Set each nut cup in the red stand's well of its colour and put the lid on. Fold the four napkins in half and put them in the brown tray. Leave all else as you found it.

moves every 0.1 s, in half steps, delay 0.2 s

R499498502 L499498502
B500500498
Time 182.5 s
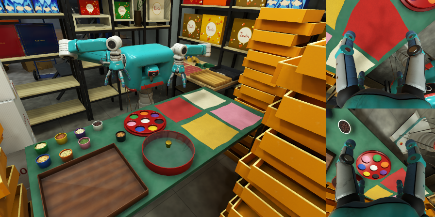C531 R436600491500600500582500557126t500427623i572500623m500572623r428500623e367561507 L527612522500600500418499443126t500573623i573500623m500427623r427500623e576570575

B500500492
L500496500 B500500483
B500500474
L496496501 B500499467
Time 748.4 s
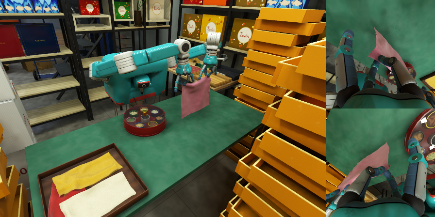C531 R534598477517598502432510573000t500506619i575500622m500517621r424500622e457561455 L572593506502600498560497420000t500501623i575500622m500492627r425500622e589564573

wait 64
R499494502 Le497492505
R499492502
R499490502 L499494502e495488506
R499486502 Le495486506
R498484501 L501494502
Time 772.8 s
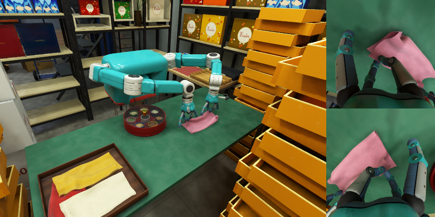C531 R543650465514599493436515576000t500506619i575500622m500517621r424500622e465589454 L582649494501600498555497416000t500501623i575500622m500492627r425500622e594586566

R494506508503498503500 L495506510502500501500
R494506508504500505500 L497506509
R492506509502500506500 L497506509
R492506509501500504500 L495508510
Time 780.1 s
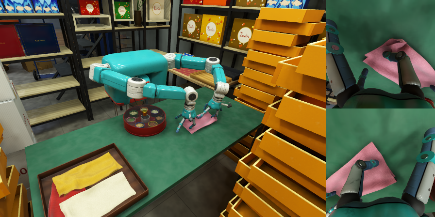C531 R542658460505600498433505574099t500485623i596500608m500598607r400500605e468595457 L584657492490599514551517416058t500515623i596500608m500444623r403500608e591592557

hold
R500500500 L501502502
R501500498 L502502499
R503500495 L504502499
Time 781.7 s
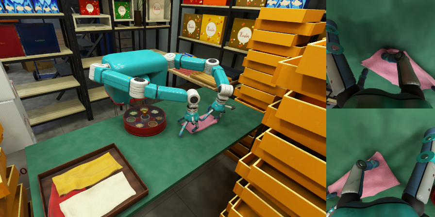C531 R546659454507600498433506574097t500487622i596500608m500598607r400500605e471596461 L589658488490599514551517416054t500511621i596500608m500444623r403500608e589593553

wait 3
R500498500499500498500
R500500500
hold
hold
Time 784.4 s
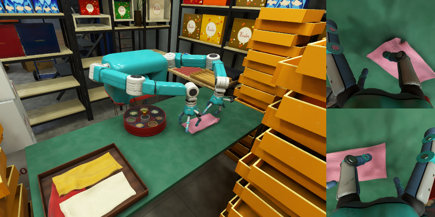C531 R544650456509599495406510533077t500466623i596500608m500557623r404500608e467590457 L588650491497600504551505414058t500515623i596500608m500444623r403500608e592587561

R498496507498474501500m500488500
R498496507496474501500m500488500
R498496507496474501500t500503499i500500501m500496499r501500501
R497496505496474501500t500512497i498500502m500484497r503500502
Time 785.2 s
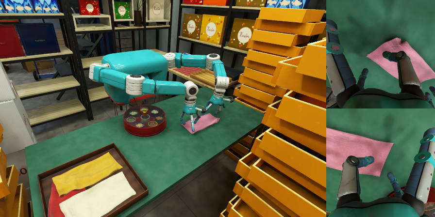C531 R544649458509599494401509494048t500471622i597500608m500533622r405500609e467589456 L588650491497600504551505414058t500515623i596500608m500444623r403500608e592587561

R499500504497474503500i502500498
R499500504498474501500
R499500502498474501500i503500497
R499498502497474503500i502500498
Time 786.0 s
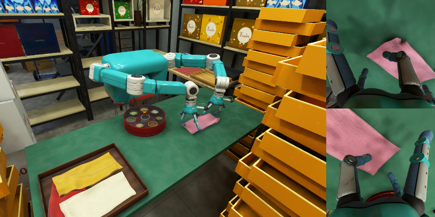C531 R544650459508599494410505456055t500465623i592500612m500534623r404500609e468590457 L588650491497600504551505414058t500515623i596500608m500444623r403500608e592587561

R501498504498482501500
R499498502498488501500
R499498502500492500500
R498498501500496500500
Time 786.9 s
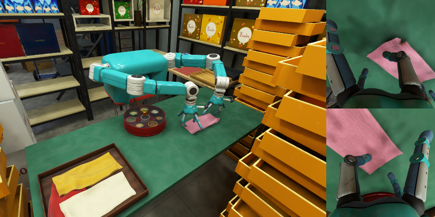C531 R544651459508599493420502441055t500465623i592500612m500534623r404500609e468590458 L588650491497600504551505414058t500515623i596500608m500444623r403500608e592587561

R503510503 L505496488505500503500
R503512503 L508496485506500505500
R504514505 L509496483506500507500
R504514505 L509496483507500504500
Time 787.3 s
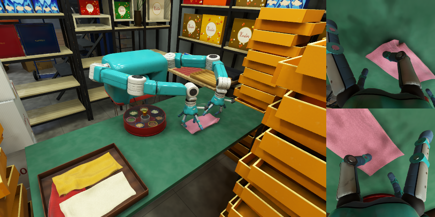C531 R545653460508599493420502441055t500465623i592500612m500534623r404500609e468591458 L589650489495600507552508415058t500515623i596500608m500444623r403500608e592587559

R503516503 L509496481507500504500
R501516502 L507500481507500504500
R499514502 L507508488505500503500
R499510502 L505516494
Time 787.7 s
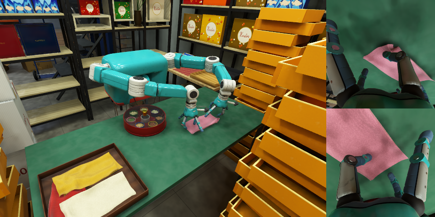C531 R545657460508599493420502441055t500465623i592500612m500534623r404500609e469593460 L591650485491599512551515415058t500515623i596500608m500444623r403500608e589589552

R501506502 L504520501
R501504502 L502522501
L502520499
R498504501m500500501 L502516499
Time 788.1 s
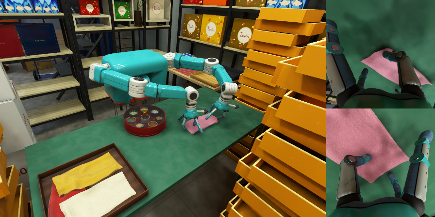C531 R545658460508599493419502441056t500465623i592500612m500535622r404500609e470595460 L592653484490599514551517415058t500515623i596500608m500444623r403500608e587591548

L502508499
L500504500
R501504502
Rm500501502 L501500502
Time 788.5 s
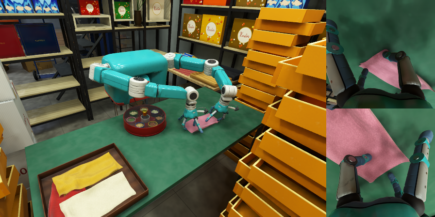C531 R545659460508599493419502441055t500465623i592500612m500534622r404500609e470595460 L593657484491599514551517416057t500515623i596500608m500444623r403500608e587593548

L502500501
L504500501
L507500502
L509498503
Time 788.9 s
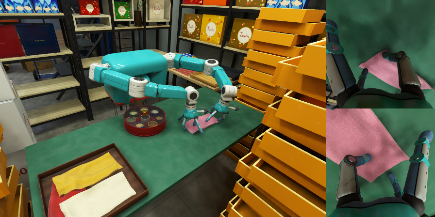C531 R545658460507599492419502441055t500465623i592500612m500534623r404500609e470595460 L593657484491599514551517415057t500514622i596500608m500444623r403500608e587593548

L512498505
L511498503
L511498503
L509498502
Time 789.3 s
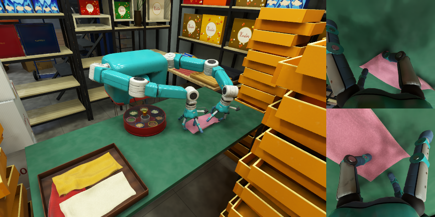C531 R545658460507599492419501441055t500465623i592500612m500534623r404500609e470595460 L595657484491599514551517415057t500514622i596500608m500444623r403500608e587593548

L507498502
Rm500502501
L502492501
L502484501
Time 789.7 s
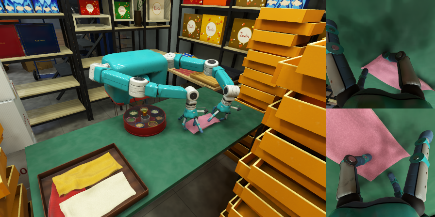C531 R545658460507599492419501441055t500465623i592500612m500534623r404500609e470595461 L596657485491599514551517415057t500514622i596500608m500444623r403500608e587593548

L500474500
Rm500502502 L499468502
L498464507498500499500
L498466513495500497500
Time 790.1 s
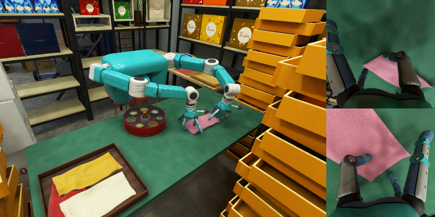C531 R545658460507599492419501441056t500465623i592500612m500535623r404500609e470595461 L597654485491599514551517415058t500515623i596500608m500444623r403500608e587592548

L498470520493500496500
L495476525492500494500
L493482525492500494500
Rm500502501 L494484523492500494500
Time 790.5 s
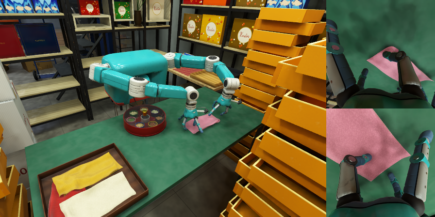C531 R545658460507599492419501441055t500465623i592500612m500535623r404500609e470595461 L596647488493599510551512415058t500515623i596500608m500444623r403500608e589588553

L496488516493500496500
L497492509
hold
L499498502500500500500
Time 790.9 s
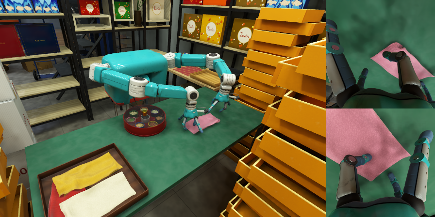C531 R545658460507599492419501441056t500465623i592500612m500535623r404500609e470595461 L596645492497600504552505414058t500515623i596500608m500444623r403500608e592585562

hold
hold
R503506503500500500500t500504500m500496500
R506506505t500511500m500488500
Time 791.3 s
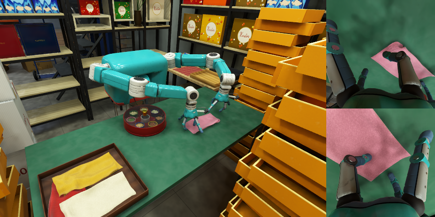C531 R545658460507599492419501441056t500465623i592500612m500535623r404500609e470595461 L595645492497600504552505414058t500515623i596500608m500444623r403500608e592585563

R508504506t500511500
R509506508t500511500
R509506510t500505500m500485499
R509506510t500502499m500492497
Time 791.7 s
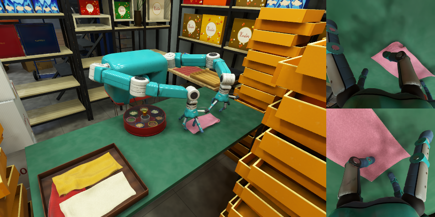C531 R546658461506599492419500441044t500476623i592500612m500534624r404500609e471595462 L595645492497600504552505414058t500515623i596500608m500444623r403500608e592585563

R509508510501498498500t500510496i502500498m500477492r501500501
Rt500519489i500500499m500463482r504500503
R504504505t500523485i498500502m500461476r506500505
R501498502t500514492i497500503m500479488r505500504
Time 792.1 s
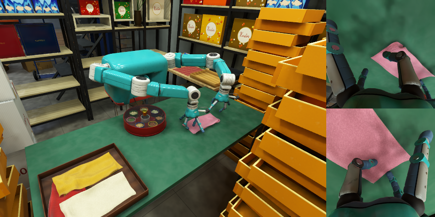C531 R548659462507599492420500440023t500485620i591500613m500522621r405500609e472595464 L595645492497600504552505414058t500515623i596500608m500444623r403500608e592585562

R501496502t500507497i497500502m500490496r505500504
Rt500508497i497500502r505500504
Rt500505499i497500502m500494499r505500504
Rt500503501m500499502r505500504
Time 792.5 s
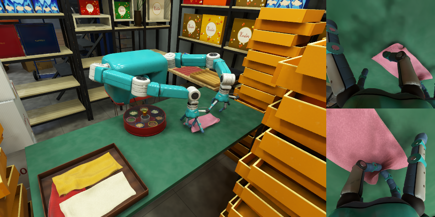C531 R548659462507599492420501440000t500494617i586500617m500506615r408500612e473596465 L595645492497600504552505414058t500515623i596500608m500444623r403500608e592585563

Rt500503501m500499502r506500504
Rt500504500m500498501r507500505
Rt500503500m500498501r506500504
Rt500501501i503500498m500500502r504500503 L500498500
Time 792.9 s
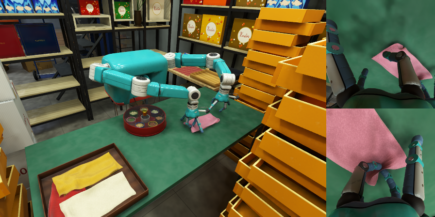C531 R548659462507599492420501440000t500494620i582500619m500508618r410500614e473596465 L595645492497600504552505414058t500515623i596500608m500444623r403500608e592585563

Rt500506497i505500496m500492496r502500501
Rt500514491m500480486r501500501
Rt500521484i504500497m500471476r502500501
Ri502500498m500471476r502500502
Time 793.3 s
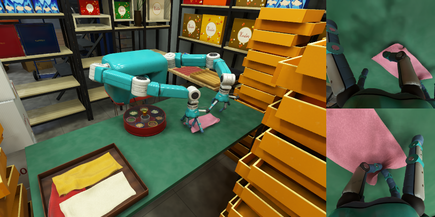C531 R548659462507599492420501440000t500496620i583500618m500509620r412500615e473595465 L595645492497600504552505414058t500515623i596500608m500444623r403500608e592585562

R498500501r503500502
Ri502500499r505500504
hold
R500498500r504500503
hold
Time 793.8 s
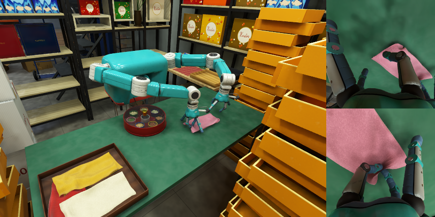C531 R548659462507599492420501440000t500497620i582500619m500509620r411500615e473595465 L595645492497600504552505414058t500515623i596500608m500444623r403500608e592585562

hold
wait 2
R494490495 L500492506
R491480490 L500486513499498498500
R484468482 L500478521498498499500
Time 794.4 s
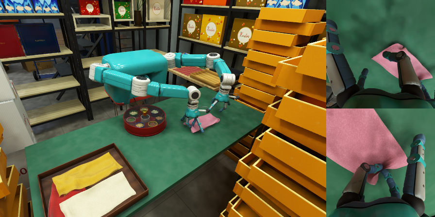C531 R548659462507599492420501440000t500497620i585500618m500509620r413500616e473595465 L595645492497600504552505414058t500515623i596500608m500444623r403500608e592585562

R478462475 L500474527498498499500
R473462466498494501500t500518486i499500500m500473479 L501470531497498497500
R470466461498488501500t500512491i499500501m500480487r501500501 L499470532497498497500
R469470459498484501500t500507496i499500501m500488493 L500472534498496499500
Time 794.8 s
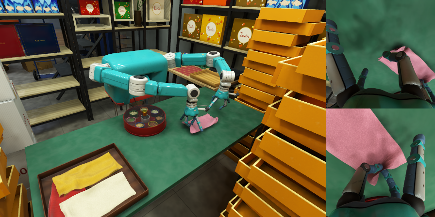C531 R545653458507599492420501440000t500497620i585500618m500509620r415500618e469592460 L596641496498600503553504415058t500515623i596500608m500444623r403500608e593583567

R468474457498484501500i497500502 L498472536498496499500
R468478455498486501500i499500500 L496474537498498499500
R469480451498488501500t500508495i501500499m500487493r499500499 L497476539
R472484448498492501500 L495478539
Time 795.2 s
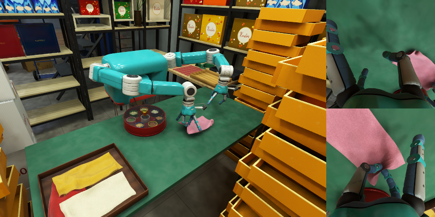C531 R539647449508599491426500432000t500496621i583500619m500509621r416500618e463588451 L596636503500600501555501416058t500515623i596500608m500444623r403500608e594579575

R474486449498494501500m500487492r501500500 L495480539500498500500
R474486449498494501500t500509495r503500501 L493480540
R476486447498494501500r504500502 L494482542
R476488447498494501500r505500502 L493482540
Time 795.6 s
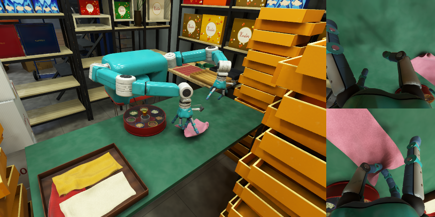C531 R533644438508599490431499427000t500496621i580500620m500509621r417500618e456586445 L595631511500600500555500417058t500515623i596500608m500444623r403500608e594577584

R476488447498494501500m500486492r505500502 L493482540501498502500
R476488447496494501500r504500502 L493482540
R476488447496496501500 L494484542500498500500
R474490447 L492484542
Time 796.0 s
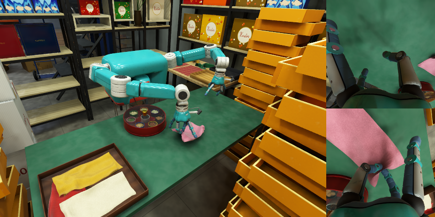C531 R528642426508599490435498424000t500496621i580500620m500509621r422500621e451585441 L594628519500600500556500417058t500515623i596500608m500444623r403500608e593575592

R472490448498500501500t500509494 L491482540
R470490450498502499500 L493482540
R470490450496504499500 L493484540500498500500
R470490450496506499500 L494486535
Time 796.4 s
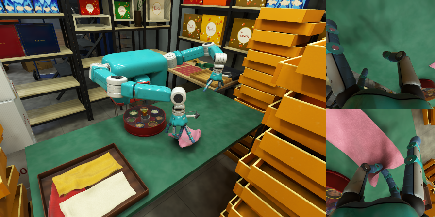C531 R522640415508599488436496423000t500496621i580500620m500509621r424500622e448585439 L593625528500600500557500418058t500515623i596500608m500444623r403500608e591573601

R469490451498508501500 L496486528
R467490452498506501500 L498490520
R463490453498506499500 L497492511
R461490455498508499500 L498496507
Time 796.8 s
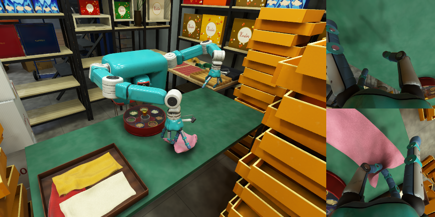C531 R515639404508599486433494426000t500496621i580500620m500509621r424500622e444584436 L592622535500600500558500418058t500515623i596500608m500444623r403500608e589571608

R460490458498510499500
R457490461498512499500 L499498502
R456490463498512499500
R460492470498510499500
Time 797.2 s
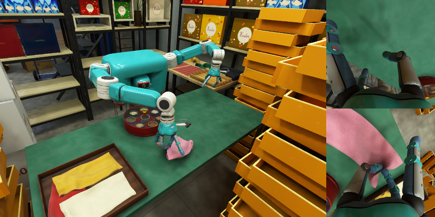C531 R507637394507598484429494430000t500496621i580500620m500509621r424500622e438584434 L591622537500600500558500418058t500515623i596500608m500444623r403500608e588571610

R468492476499508498500
R478494484499506498500
R484494490
hold
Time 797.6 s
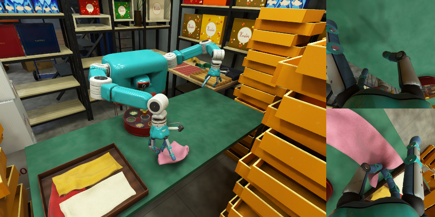C531 R499636387507598482424494436000t500496621i580500620m500509621r424500622e432583431 L591621537500600500558500418058t500515623i596500608m500444623r403500608e588571610

hold
hold
hold
hold
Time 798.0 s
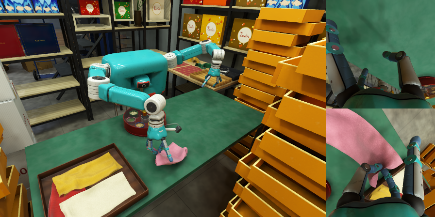C531 R497636385507598481423494437000t500496621i580500620m500509621r424500622e430583431 L591621537500600500558500418058t500515623i596500608m500444623r403500608e588571610

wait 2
R493494496500502500500
R483494491
R471492481498502501500
R465494475
R460494472499502502500
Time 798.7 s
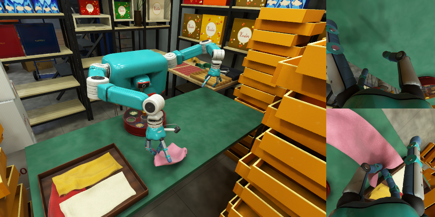C531 R495636384507598481422494438000t500496621i581500620m500509621r424500622e429583430 L591622537500600500558500418058t500515623i596500608m500444623r403500608e588571610

R458492471499502502500
R457492469497502503500
R457492469
R458492471498502501500
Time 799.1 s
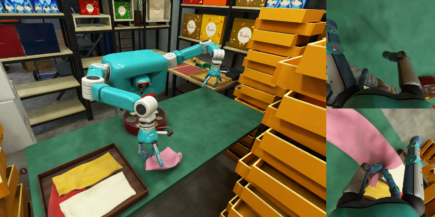C531 R486635377505598480421492439000t500496621i581500620m500509621r424500622e424582429 L591622537500600500558500418058t500515623i596500608m500444623r403500608e588571610

R458492471498502501500
R457492469496502501500
R457492469496502501500
R456494473497500503500
